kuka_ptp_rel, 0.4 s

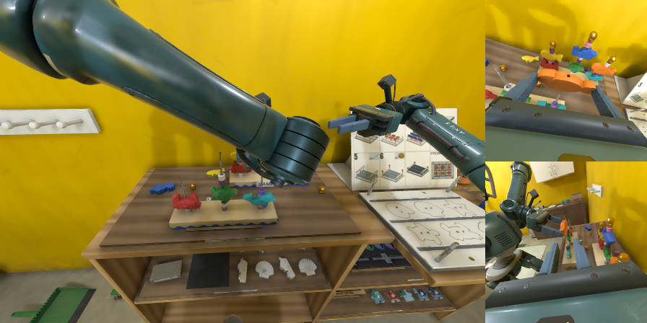R joints 83 52 -60 58 -24 99 -73, 511 -271 272, -14 98 -15, 99 15 0, 27. L joints 141 -3 -112 109 -108 71 120, 459 -77 222, 87 -4 -50, 0 -100 7, 102. Torso joints 279. Base. Camera 119 -5 410, 86 -4 -52, -5 -100 0

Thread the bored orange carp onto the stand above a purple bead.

R: PTP_REL {A1 0.00, A2 0.02, A3 0.00, A4 0.06, A5 0.01, A6 -0.03, A7 0.02}
L: PTP_REL {A1 -0.31, A2 -0.10, A3 -0.37, A4 -0.40, A5 -0.11, A6 0.08, A7 0.05}
L: GRIP(99.2)
